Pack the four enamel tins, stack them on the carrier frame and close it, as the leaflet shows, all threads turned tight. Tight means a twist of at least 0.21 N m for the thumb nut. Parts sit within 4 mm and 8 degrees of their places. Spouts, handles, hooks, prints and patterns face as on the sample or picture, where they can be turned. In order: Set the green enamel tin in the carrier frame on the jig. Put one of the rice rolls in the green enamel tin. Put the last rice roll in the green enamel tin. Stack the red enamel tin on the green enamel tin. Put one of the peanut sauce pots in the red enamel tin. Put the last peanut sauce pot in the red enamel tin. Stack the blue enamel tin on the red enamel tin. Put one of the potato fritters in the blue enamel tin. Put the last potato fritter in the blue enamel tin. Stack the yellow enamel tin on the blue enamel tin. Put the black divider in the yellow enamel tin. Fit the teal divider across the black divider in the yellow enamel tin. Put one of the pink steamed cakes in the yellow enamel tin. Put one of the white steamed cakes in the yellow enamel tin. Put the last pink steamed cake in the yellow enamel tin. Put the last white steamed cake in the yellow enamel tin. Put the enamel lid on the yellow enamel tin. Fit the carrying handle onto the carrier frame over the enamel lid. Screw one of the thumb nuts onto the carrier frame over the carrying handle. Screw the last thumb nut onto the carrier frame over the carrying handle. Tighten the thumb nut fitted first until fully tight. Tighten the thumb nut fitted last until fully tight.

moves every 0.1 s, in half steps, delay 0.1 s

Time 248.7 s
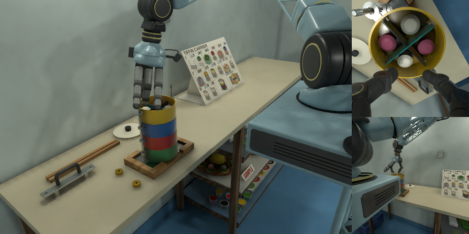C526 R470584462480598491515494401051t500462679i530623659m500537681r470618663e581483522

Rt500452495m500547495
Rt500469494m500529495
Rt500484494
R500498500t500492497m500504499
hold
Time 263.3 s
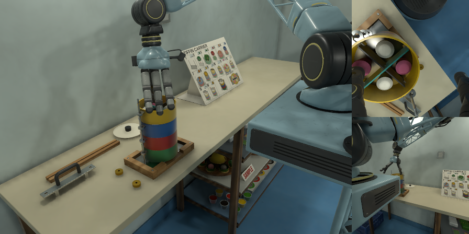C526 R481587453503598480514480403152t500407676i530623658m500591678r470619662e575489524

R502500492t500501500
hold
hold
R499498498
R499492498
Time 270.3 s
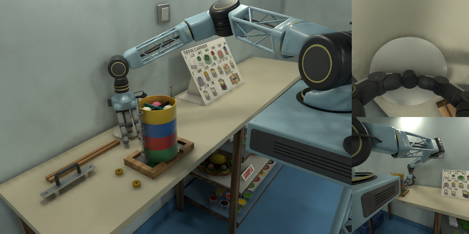C526 R441642514501600496535496406022t500475657i530617663m500520659r470617664e548534531

Ri500492505r500494504
R500496500i500492505r500493504
R500478500i500493504r500492505
R500454500i500493504
R500424500i500494503r500494503e511458498
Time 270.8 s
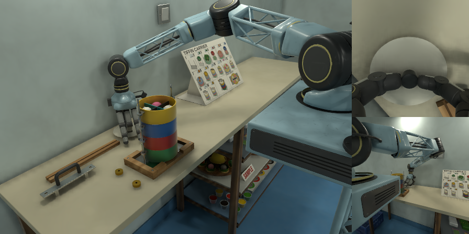C526 R441641514501600496535496406022t500475658i530606671m500520659r470605671e548533531

R500404500i500495503e512452497
R501392497i500496502e516444495
R502386496i500496502r500497501e517442494
R508386490e518436491
R512388486499498498500r500496501e520436490
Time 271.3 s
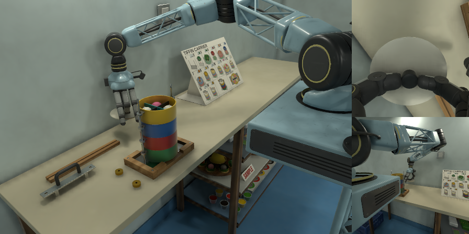C526 R441617513501600496535496406022t500475658i530598675m500520659r470599675e552520530

R519390477e523434488
R525394471e528436488
R531398462e532438487
R537404454e535442488
R546414444e539442488
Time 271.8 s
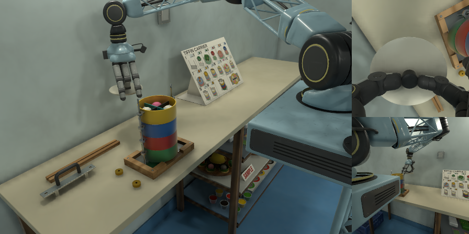C526 R447589506501600496536496407022t500475658i530597676m500520659r470595676e559503527

R552424436500498500500e544444487
R558440430e547450488
R562454425e545456489
R561474428e539464490
R557490432e533474492
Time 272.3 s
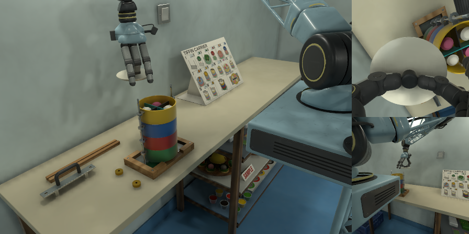C526 R460571490501600497537497407022t500475658i530597676m500520659r470595676e570489523

R547506443e524486497
R537514454
R527520467
R517520478
R507514489
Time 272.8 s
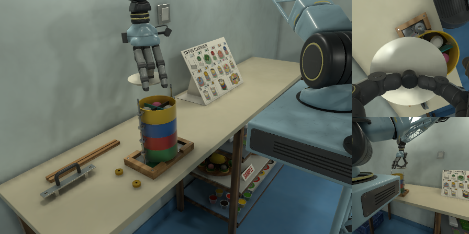C526 R472573476501600497537497407022t500475658i530597676m500520659r470595676e576484522

hold
hold
hold
R511500484
R520500464499500498500
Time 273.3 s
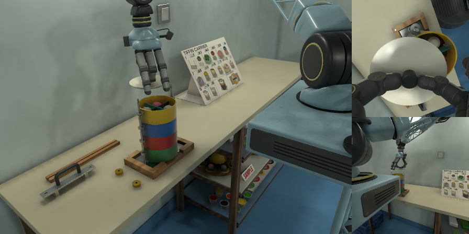C526 R473574475501600496536496407022t500475658i530597676m500520659r470595676e576485522

R526500454e501492495
R524502455
R520512467
R513524478
R504540488
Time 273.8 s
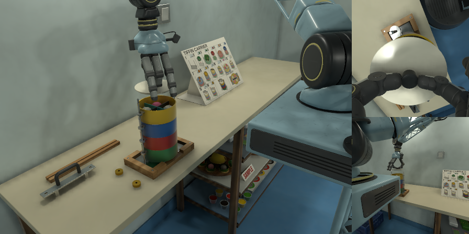C526 R479576465502600496536496407022t500475658i530597676m500520659r470595676e577482521

R500546496
R502542499e487522510
R502532499
R500518500
R500506500
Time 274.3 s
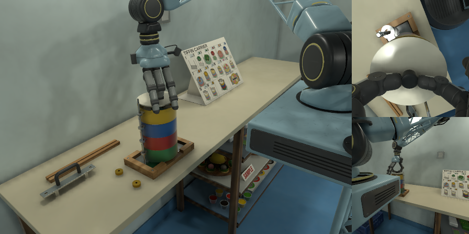C526 R479586464502600496536495407022t500475658i530597676m500520659r470595676e574486523

hold
hold
hold
R500504500
R500508500
R500512500
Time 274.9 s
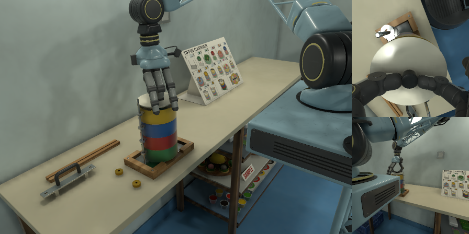C526 R479587464502600496536495407022t500475658i530597676m500520659r470595676e574487523

R500512500
R500512500
R500510500
R500500500
hold
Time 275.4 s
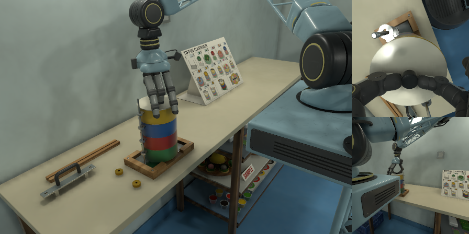C526 R479590464502600496537495407022t500475657i530597676m500520659r470595676e573488523

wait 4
Rt500506498i500499500r500500501
Rt500503499m500495498
Rt500499500i500501500m500499500r500499500
Ri500501500m500501500r500499500
Rt500499500
Rt500499500m500501500
Rt500498500i500501499m500501500r500503499
Rt500495501i500505497m500505500r500506497
Rt500494501i500515491m500506500r500516491
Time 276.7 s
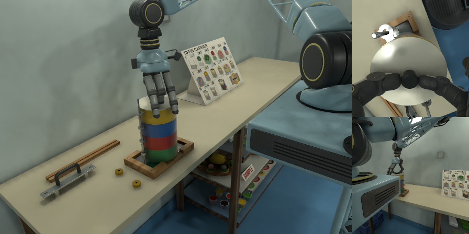C526 R479589464502600496536495407026t500473657i530597676m500523660r470595676e573487523

Rt500494501i500518489m500505500r500520489
Ri500518488m500502500r500520488
Ri500514490r500515489
Ri500510492r500508493
Ri500506495r500505496
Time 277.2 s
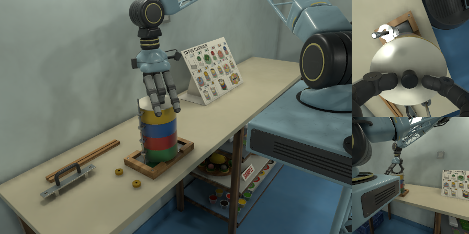C526 R479589464502600496537495407036t500468657i530618662m500528660r470619662e573487523

Rr500503497
R500488500i500502498r500505496
R500468500t500500501
R501448502t500502500
R500436500t500503500e517478490
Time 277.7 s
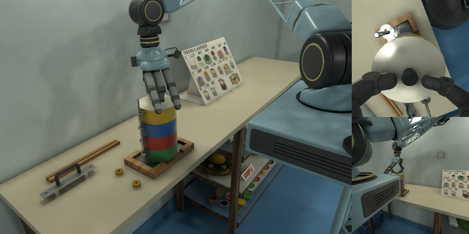C526 R479587464502600496537495407038t500467658i530624657m500528660r470624658e574486522

R493438497499498498500
R480452491501496497500
R460468480502494496500
R436482469501490495500
R419496460503488493500e395512477
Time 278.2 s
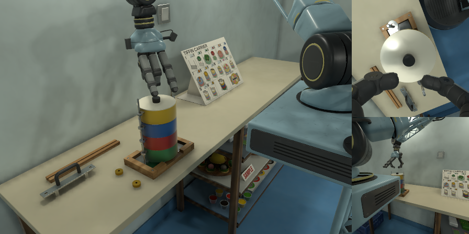C526 R475573462503600496539495408035t500470658i530625657m500528660r470624657e572481519

R410508456503486493500e382522471
R406518454505484492500e378526464
R405526452505482492500e376532458
R405532452506482494500e378536453
R405538452506482494500e383540447
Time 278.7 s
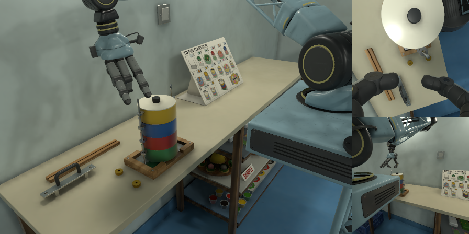C526 R453575451511599500550494414035t500470658i530625657m500528660r470624657e542486511

R408544453506480494500e387544442
R411548454508480493500e393548439
R413554457509480495500e399550435
R416560458507480496500e406554433
R422566461507482496500e414556433
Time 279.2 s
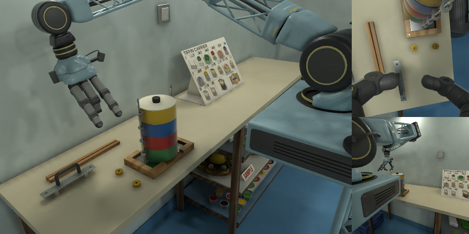C526 R429586439517598507564494423035t500470658i530625657m500528660r470624657e513499496

R426570463507482496500e422558433
R439572469508484498500e433558440
R450572476506486499500
R466568483504490500500
R477560488504492500500
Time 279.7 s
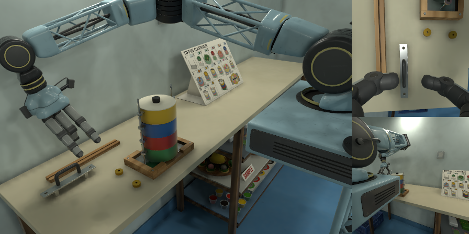C526 R413602431521597514573494432035t500470658i530625657m500528660r470624657e494514479

R487550494503492501500
R493538497503494501500
R500526500e496518500
hold
hold
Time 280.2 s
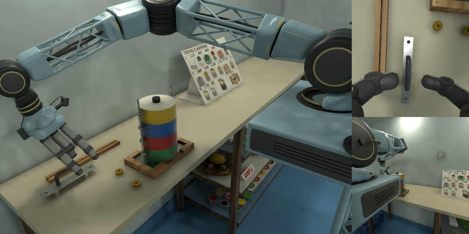C526 R408616428521596519578495437035t500470658i530625657m500528660r470624657e489521474

hold
hold
R496516498t500503500m500496500
R493532497t500504500
R494546494t500501500m500499500
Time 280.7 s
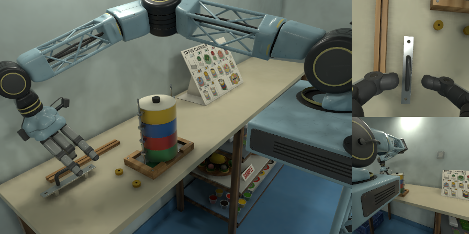C526 R408617429520596519578496437034t500470658i530625657m500527660r470624657e489521474

R495548496t500502499i500498501m500497499r500499501
R499544498t500500499i500500501m500499500r500500499e495528499
R500538500500498500500e497528502
R500530500t500502499i500498502m500495498r500498502
R500520500t500501500i500501500m500499500r500501499
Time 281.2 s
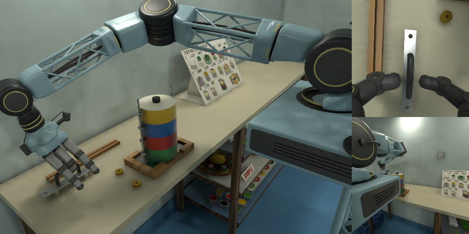C526 R407628428521596519578495437028t500473657i530624657m500524660r470623658e486528473

Rm500498499
Rt500501501m500502501
R500500500
Rr500503497
Rt500502500m500499501r500505495
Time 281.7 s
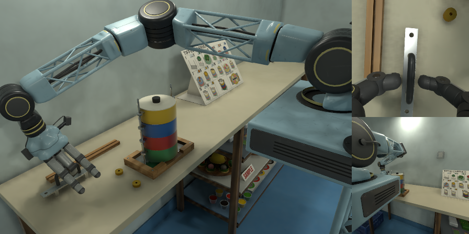C526 R407631428521596519578495438025t500474658i530625657m500523659r470619662e486530473

Rt500505500m500496501
Rt500505500m500495500
Rt500505500m500495500
Rm500495500
Rt500503500m500495500
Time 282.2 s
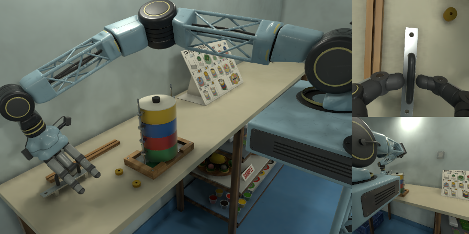C526 R407631428521596519578495438016t500479658i530625657m500518660r470619662e486530473

Rt500503500m500495500
Rt500504500m500495500
Rt500504500m500498500
Rt500501499i500499501m500497498
Rt500503497i500495504m500491495r500502498
Rt500506495i500493506m500486491r500498501
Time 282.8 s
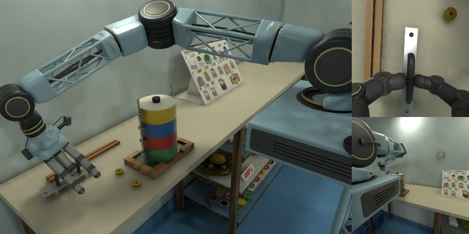C526 R407631428521596519578495438009t500482659i530625657m500514661r470619662e486530473

Rt500507495i500493506m500486492r500495504
Rt500509495i500492506m500486492r500495504
Ri500492506r500496503
Rt500508496i500492506
Ri500492505r500498502
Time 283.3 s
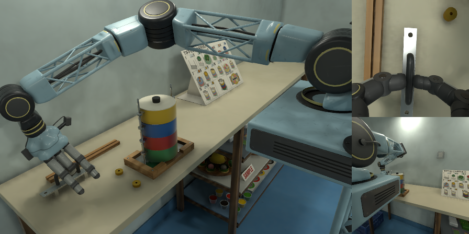C526 R407631428521596519578495438006t500483657i530614665m500512659r470611668e486530473

R500494500i500492505
R500478500i500493504m500487493r500498501
R502456499i500493504
R507430503e512460509
R511410507i500494503e519452516
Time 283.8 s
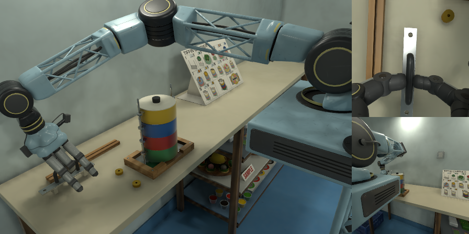C526 R407627428521596519578495438006t500483657i530604672m500512659r470605672e487527473

R524402516
R536402525
R549406531i500497501e548434544
R557410536
R563418539i500497501
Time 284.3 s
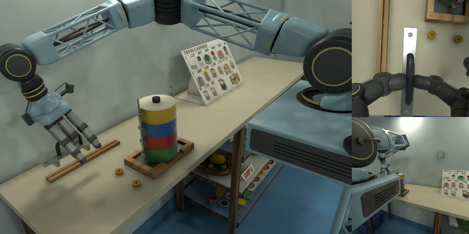C526 R414604432520596519578496438006t500483657i530598675m500512659r470603673e495512480

R567422541499500498500e564440548
R571426543e568446550
R574430544e571446548
R576432545e574446544
R577436546e580448543
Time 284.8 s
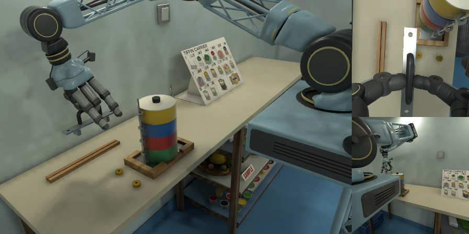C526 R431584442520596519578496438006t500483657i530595676m500512659r470603674e512496493

R580440550e583450541
R582444551e587452539
R584450550e590456536
R582456551e591460534
R577464546e584468531
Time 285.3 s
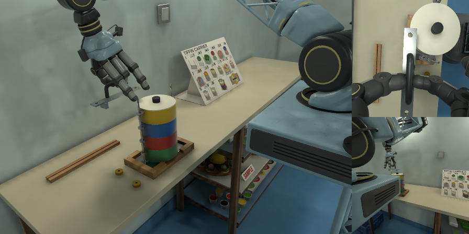C526 R452569455520596519579496438006t500483657i530595676m500512659r470603674e534483503

R570472542499500498500e578476528
R561486535
R552498532
R536514520
R522528513
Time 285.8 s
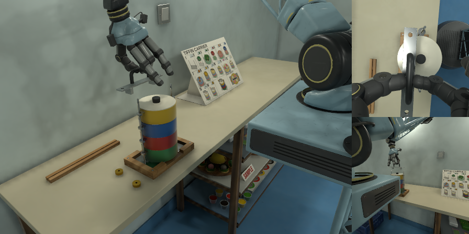C526 R470564465520596519579496438006t500483657i530595676m500512659r470603674e554476510

R509534506
R504528502e495518510
R500516500
hold
hold
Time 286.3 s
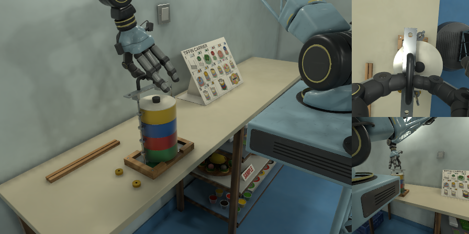C526 R472571467520596519578495438006t500483657i530595676m500512659r470603674e555479512

hold
R518498496500502500500
R534498491
R540496489500502500500
R530496491500502500500
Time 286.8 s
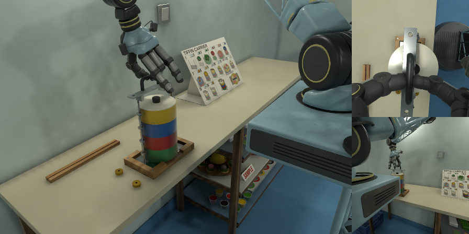C526 R477571465521596519578496437006t500483657i530595676m500512659r470603674e557478512

R516498495
hold
hold
hold
R500502500
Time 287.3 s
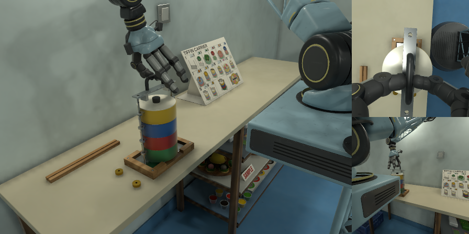C526 R480570464521596519577496437006t500483657i530595676m500512659r470603674e560476512

R500506500
R500510500
R500510500
R500510500
R500498500
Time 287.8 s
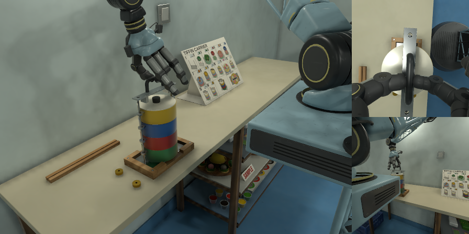C526 R480572464521596519577495437006t500483657i530595676m500512659r470603674e560477512

hold
hold
hold
hold
hold
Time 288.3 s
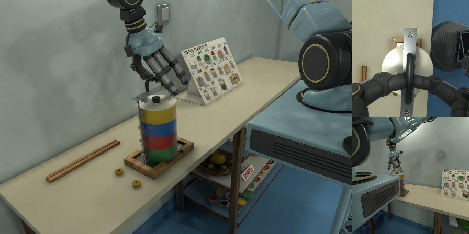C526 R480572464521596519577495437006t500483657i530595676m500512659r470603674e560477512

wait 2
R499500498502500499500
R498504497
R499508498
R500510500
R501510502
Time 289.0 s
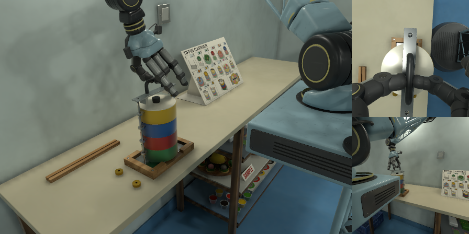C526 R479573464521596519577495437006t500483657i530595676m500512659r470603674e558477512

R500510500
R500510500
hold
R500502500
hold
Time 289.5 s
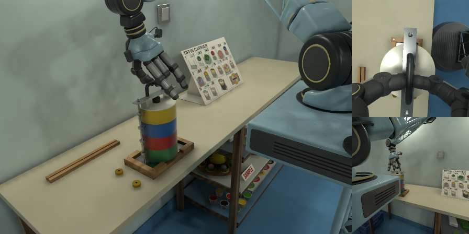C526 R479575464521596519577495437006t500483657i530595676m500512659r470603674e558478512

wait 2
R500502500
R500504500
R502506499
R502504499
R500504500
R500506500
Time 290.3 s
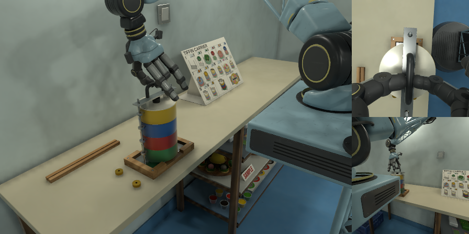C526 R480576464521596519577496437006t500483657i530595676m500512659r470603674e557478512

R500498500
R500498500
hold
hold
hold
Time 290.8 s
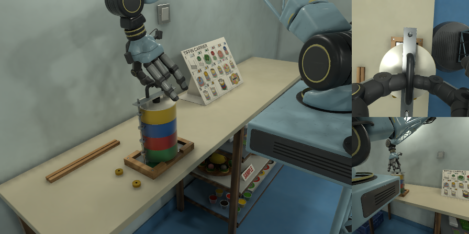C526 R479577464521596519577495437006t500483657i530595676m500512659r470603674e557478512

hold
Rt500506497m500489494r500504497
Rt500502499m500495498r500502499
Rt500499500m500499500r500501500
Rm500501500
Rt500499500
Rm500501500r500500501
Rt500497500i500504498m500503500r500502499
Rt500493500i500511494m500508500r500508495
Rt500488501i500519489m500513500r500513491
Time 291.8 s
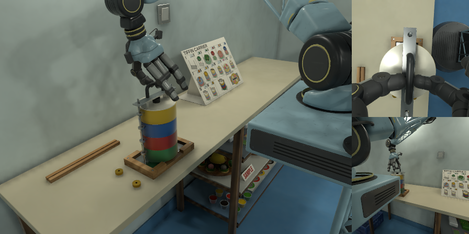C526 R479576464521596519577496437011t500481657i530595676m500515660r470603673e557478512

Rt500488501i500520488m500513500r500513490
Rt500492500i500518488r500508494
Rt500497500i500511492m500504500
Ri500507494r500512490
Ri500504496r500510492
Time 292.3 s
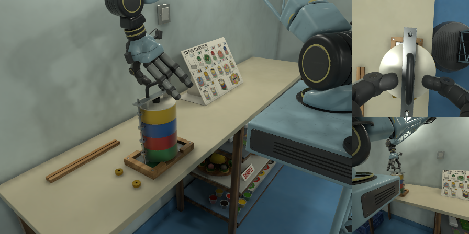C526 R479577464521596519577495437037t500469657i530620661m500529660r470614666e557478512

Rr500508493
hold
R501498502i500501499
R501482502r500501499
R500462500500504500500
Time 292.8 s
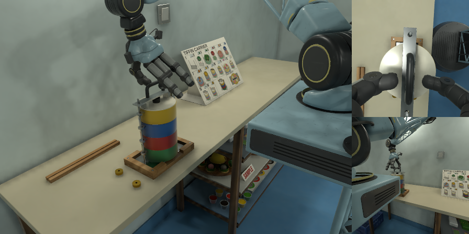C526 R479577464521596519577495437037t500469658i530624657m500529660r470624658e557478512

R499452498498516501500
R497454499497528502500
R493456500498534504500e513482490
R490458495499538503500
R486464492499540503500
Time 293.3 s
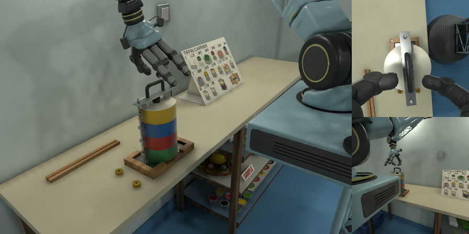C526 R479566464522596514566496425037t500469658i530624657m500529660r470625657e561472510

R482468490498540504500
R480474486498538504500
R476480484498538504500
R473486483499538503500e489490486
R473490483500540504500e487492487
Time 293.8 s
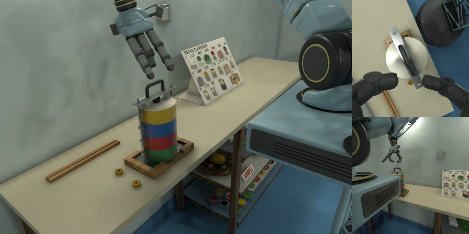C526 R474558461523597505536496407037t500469658i530624657m500529660r470625657e561467505

R473496483500540504500
R472500482500538504500
R472504482500538504500
R473506483500538504500
R476508484500538504500
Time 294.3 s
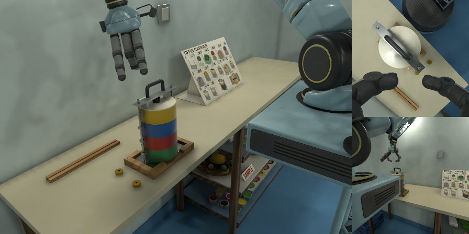C526 R467557456520598497501497400037t500469658i530624657m500529660r470625657e558464501

R478510483500538504500
R476512484501540506500e493492488
R477514486501540506500
R479514485502538503500
R481516484502538503500
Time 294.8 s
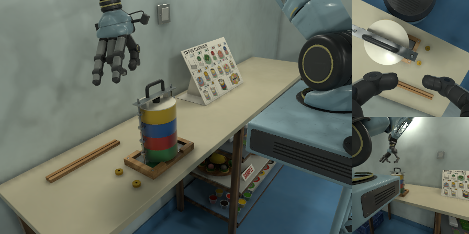C526 R461560452514599492466497406037t500469658i530624657m500529660r470625657e555461497

R479516485503538505500
R481518488503538505500
R482520485502538503500
R481522484502538503500e489490481
R483522487504540502500e488490480
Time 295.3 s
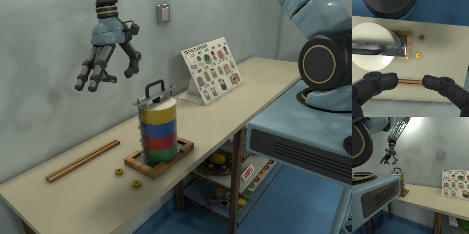C526 R455565448508599491436498423037t500469658i530624657m500529660r470625657e552457491

R484522489504540502500e486488478
R483522487504538502500e484488474
R483524487505538504500e484488474
R484526489505538504500
R486528488504538502500
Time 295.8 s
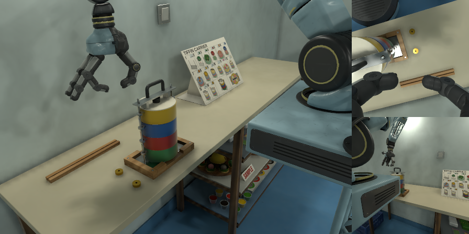C526 R450571444503600492413499450037t500469658i530624657m500529660r470625657e548455485

R487530489504538500500
R487530489504538500500
R488532491505538501500
R490534492505540501500
R490536492505540501500
